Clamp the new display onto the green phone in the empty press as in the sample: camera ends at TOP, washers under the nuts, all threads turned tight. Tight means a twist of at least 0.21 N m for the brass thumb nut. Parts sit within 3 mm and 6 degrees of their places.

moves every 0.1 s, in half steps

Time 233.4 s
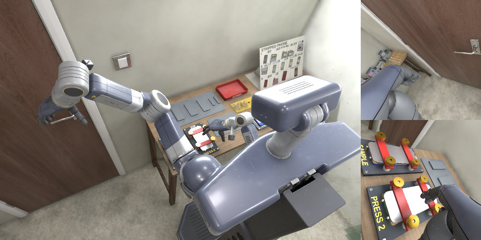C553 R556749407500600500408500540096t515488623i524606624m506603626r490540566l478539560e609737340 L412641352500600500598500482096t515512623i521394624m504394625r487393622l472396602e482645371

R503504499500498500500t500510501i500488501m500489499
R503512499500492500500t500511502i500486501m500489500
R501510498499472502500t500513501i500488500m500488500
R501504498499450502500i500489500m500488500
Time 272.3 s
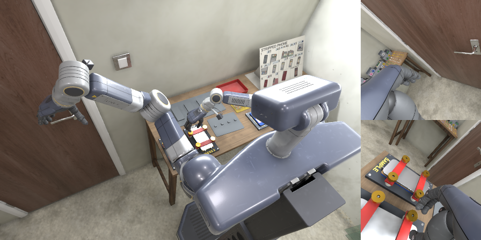C553 R528746418500600499411500455038t515520624i524573625m506573625r490541566l479539560e626694423 L413641352500600500598500482096t515512623i521394624m504394625r487393622l472396602e482645371

R485522489502428501500e427500506
R489526490501440503500e435498503
R494526495499458502500
R499526497500480500500
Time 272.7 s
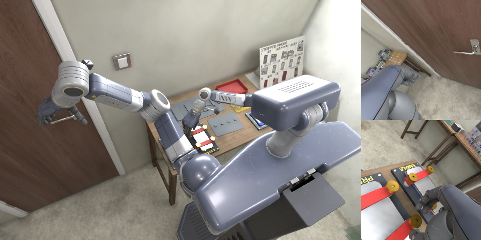C553 R525752417500600499440499420038t515520624i524573625m506573625r490541566l479539560e612694424 L412641352500600500598500482096t515512623i521394624m504394625r487393622l472396602e482645371

R501520498
hold
hold
hold
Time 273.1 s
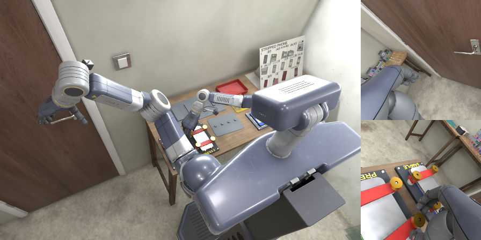C553 R525755417500600500441500419038t515520624i524573625m506573625r490541566l479539560e611695423 L412641352500600500598500482096t515512623i521394624m504394625r487393622l472396602e482645371

hold
hold
hold
R503498499
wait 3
Rt500503500i500496500m500496500
R500498500t500511500i500488500m500488500
hold
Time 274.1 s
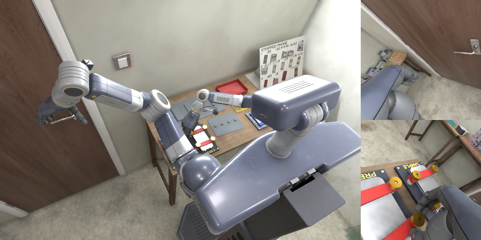C553 R524755417500600500441500419026t515526624i524567625m507566626r490541566l479539560e611695423 L412641352500600500598500482096t515512623i521394624m504394625r487393622l472396602e482645371

Rt500502500i499499500m500499500
Rt501510497i499496498m499496497r500500498l500500498
Rt503522492i498490496m499491495r500500497l500500497
R504500497500502500500t504530488i498485495m499486494l501500497
